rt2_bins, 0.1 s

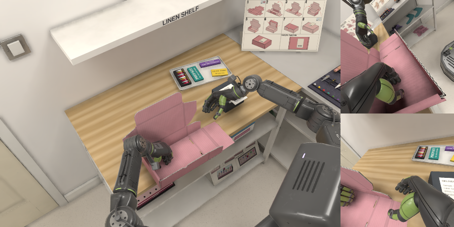R 602 -227 867, -17 74 -65, 96 -2 -27, 57, tips 15 11 124, 21 82 126, 4 83 125, -12 83 122, -28 85 109. L 552 64 796, -2 6 -100, -2 100 6, 19, tips 15 -27 124, 21 -60 123, 4 -62 123, -12 -67 122, -27 -69 109. Base. Camera 3 340 1846, 55 -33 -77, -57 -82 -6

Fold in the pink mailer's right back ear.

0 128 128 128 128 128 128 103 128 128 128 128 128 128 128 128 128 128 128 128 128 128 128 128 128 128 128 128 128 184 128 128 128 128 128 128 128 128 128 128 128 128 128 128 128 128 128 128
